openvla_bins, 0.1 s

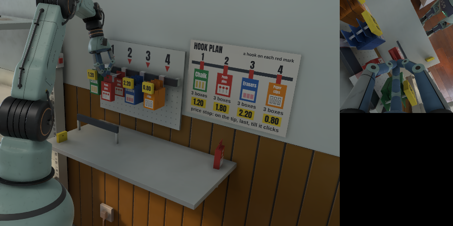R -269 -168 1406, 21 97 11, -98 20 8, 0, tips 0 -7 146, 7 4 147, -6 3 145. Base. Camera 626, 6 -94 -34

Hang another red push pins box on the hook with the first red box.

131 127 132 128 128 128 0 128 129 127 128 128 128 128 129 128 128 128 128
